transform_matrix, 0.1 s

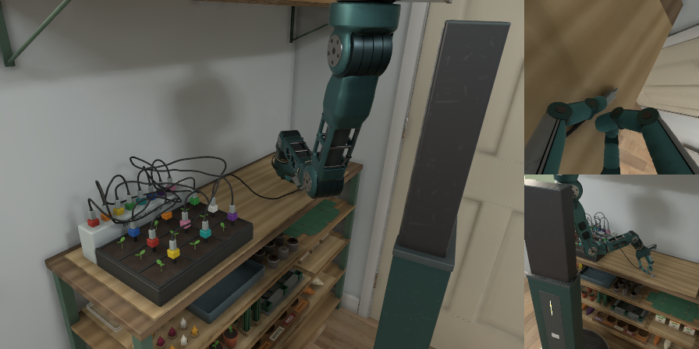R 329 -400 900, -27 -58 -77, -95 2 32, 17, tips 0 -16 152, -11 -6 132, -19 11 152. Base. Camera -101 779 1476, 41 -82 -41, -89 -46 3
matrix: 0.170 -0.947 -0.273 0.329 -0.813 0.022 -0.583 -0.400 0.558 0.321 -0.765 0.900; gripper: 0.017; thumb: 0.000 -0.016 0.152; index: -0.011 -0.006 0.132; middle: -0.019 0.011 0.152
base: 0.000 0.000 0.000

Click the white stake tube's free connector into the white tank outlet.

matrix: 0.170 -0.948 -0.269 0.329 -0.812 0.020 -0.584 -0.399 0.559 0.318 -0.766 0.900; gripper: 0.016; thumb: 0.000 -0.015 0.152; middle: -0.020 0.011 0.152
